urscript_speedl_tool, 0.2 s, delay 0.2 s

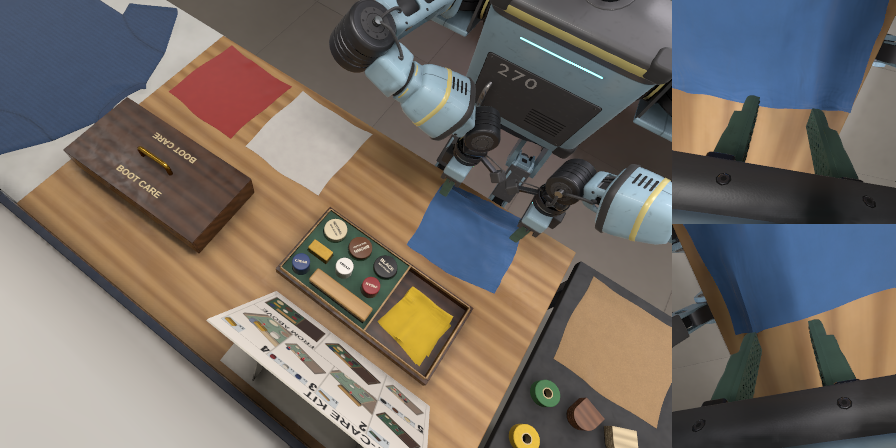R 336 891 527, -2 100 -4, -58 -5 -81, 43. L 493 890 407, -3 100 -5, 59 5 81, 43. Base. Camera 969, 5 91 42, 100 -6 0

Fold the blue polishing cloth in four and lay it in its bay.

speedl(in_tool([0.012, 0.061, -0.026, 0.06, -0.01, 0.00]), a=5) # right
rq_move(155) # right
speedl(in_tool([0.012, -0.059, -0.031, -0.09, 0.01, 0.00]), a=5) # left
rq_move(155) # left
set_base([0.000, 0.000, 0.00])
